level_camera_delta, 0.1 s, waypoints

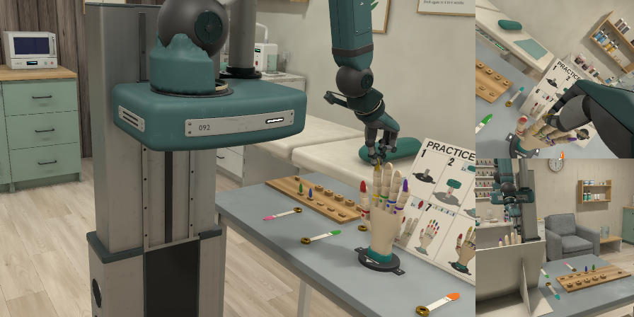R 348 334 1067, 2 100 8, 89 -6 45, 0, tips 15 39 124, 16 54 126, 6 44 69. Base. Camera 587, 1 31 95, 100 -5 0

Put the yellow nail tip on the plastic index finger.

R499501500500500500500t500497500i500503500m500500500 B500500500
